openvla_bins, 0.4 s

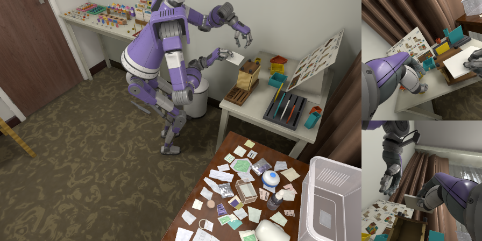R 291 -375 1217, 99 13 3, 9 -53 -85, 1, tips 15 38 124, 24 53 126, 6 54 125, -10 42 56. L 376 -457 1270, 19 72 67, -87 -20 46, 26, tips 15 -26 124, 24 -67 125, 6 -67 125, -10 -40 66. Base. Camera 1590, -3 -68 -74

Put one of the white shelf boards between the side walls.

122 156 188 111 149 114 0 128 128 128 128 127 127 128 128 128 128 129 127 128 128 128 128 128 128 68 128 128 128 128 128 128 128 128 128 128 128 128 128 128 128
